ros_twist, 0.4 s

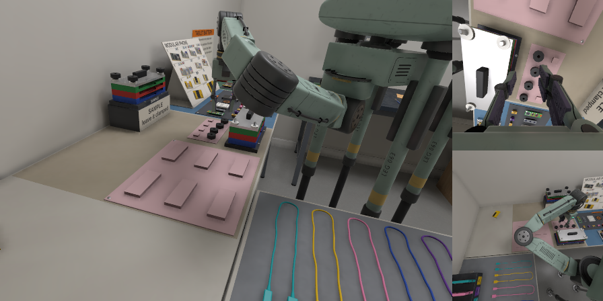R 464 -262 116, -1 0 -100, 88 -47 -1, 43. Base. Camera 867 466 381, -45 -76 -46, -88 47 9

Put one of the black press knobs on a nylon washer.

twist: {linear: {x: 0.072, y: 0.007, z: -0.117}, angular: {x: 0.00, y: 0.00, z: 0.09}}
gripper: {position: 0.043}
cmd_vel: {linear: {x: 0.000, y: 0.000}, angular: {z: 0.000}}
